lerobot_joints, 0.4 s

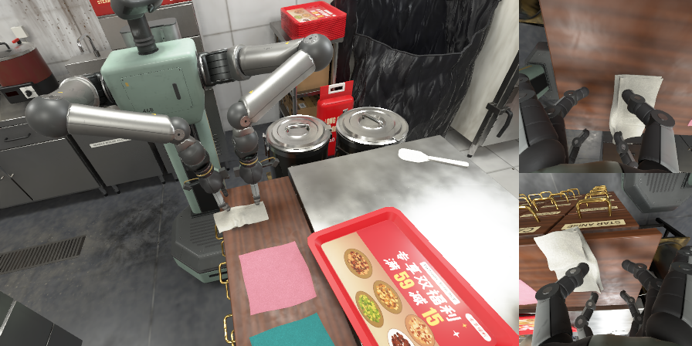R joints 106 -3 -112 104 -51 6 18, 400 148 22, 1 25 -97, -100 0 -1, 50, tips 0 -34 145, 23 101 131, 0 33 147, -23 101 130. L joints 113 52 -122 131 -71 1 -15, 400 251 21, 0 0 -100, 100 1 0, 50, tips 0 35 145, 23 -103 129, 0 -33 147, -23 -102 129. Torso joints 636. Camera 1073 215 729, -74 7 -67, 19 98 -11
{"right_j1.pos": 106.4, "right_j2.pos": -2.6, "right_j3.pos": -111.8, "right_j4.pos": 104.1, "right_j5.pos": -50.7, "right_j6.pos": 5.9, "right_j7.pos": 18.0, "right_grip.pos": 39, "right_thumb_x.pos": 0.0, "right_thumb_y.pos": -34.5, "right_thumb_z.pos": 144.7, "right_index_x.pos": 23.0, "right_index_y.pos": 100.7, "right_index_z.pos": 130.9, "right_middle_x.pos": 0.0, "right_middle_y.pos": 32.8, "right_middle_z.pos": 147.1, "right_ring_x.pos": -23.0, "right_ring_y.pos": 101.3, "right_ring_z.pos": 130.4, "left_j1.pos": 112.9, "left_j2.pos": 52.2, "left_j3.pos": -122.4, "left_j4.pos": 130.8, "left_j5.pos": -70.7, "left_j6.pos": 1.0, "left_j7.pos": -14.6, "left_grip.pos": 39, "left_thumb_x.pos": 0.0, "left_thumb_y.pos": 34.5, "left_thumb_z.pos": 145.2, "left_index_x.pos": 23.0, "left_index_y.pos": -102.9, "left_index_z.pos": 128.9, "left_middle_x.pos": 0.0, "left_middle_y.pos": -32.9, "left_middle_z.pos": 146.9, "left_ring_x.pos": -23.0, "left_ring_y.pos": -102.3, "left_ring_z.pos": 129.0, "t1.pos": 636.3}

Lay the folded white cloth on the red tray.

{"right_j1.pos": 109.9, "right_j2.pos": -1.7, "right_j3.pos": -109.6, "right_j4.pos": 104.6, "right_j5.pos": -51.8, "right_j6.pos": 9.6, "right_j7.pos": 19.0, "right_grip.pos": 39, "right_thumb_x.pos": 0.0, "right_thumb_y.pos": -35.0, "right_thumb_z.pos": 145.3, "right_index_x.pos": 23.0, "right_index_y.pos": 102.9, "right_index_z.pos": 129.5, "right_middle_x.pos": 0.0, "right_middle_y.pos": 32.9, "right_middle_z.pos": 147.0, "right_ring_x.pos": -23.0, "right_ring_y.pos": 102.9, "right_ring_z.pos": 128.9, "left_j1.pos": 116.6, "left_j2.pos": 52.6, "left_j3.pos": -120.0, "left_j4.pos": 131.3, "left_j5.pos": -73.7, "left_j6.pos": 6.0, "left_j7.pos": -14.1, "left_grip.pos": 40, "left_thumb_x.pos": 0.0, "left_thumb_y.pos": 34.7, "left_thumb_z.pos": 145.2, "left_index_x.pos": 23.0, "left_index_y.pos": -102.2, "left_index_z.pos": 129.3, "left_middle_x.pos": 0.0, "left_middle_y.pos": -33.0, "left_middle_z.pos": 146.9, "left_ring_x.pos": -23.0, "left_ring_y.pos": -102.4, "left_ring_z.pos": 128.9, "t1.pos": 635.9}
